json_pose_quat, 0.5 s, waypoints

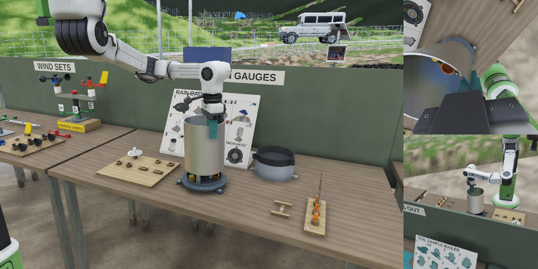R 590 -292 227, 1 0 -100, -74 -67 0, 7. Base. Camera -285 -599 548, 88 35 -33, 37 -93 0
{"arm": {"position": [0.590, -0.292, 0.227], "rotation": [0.001, -0.913, 0.408, -0.004], "gripper": 0.007}, "base": [0.000, 0.000, 0.000]}

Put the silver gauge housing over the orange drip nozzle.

{"arm": {"position": [0.591, -0.292, 0.184], "rotation": [0.007, -0.913, 0.407, -0.006], "gripper": 0.000}}
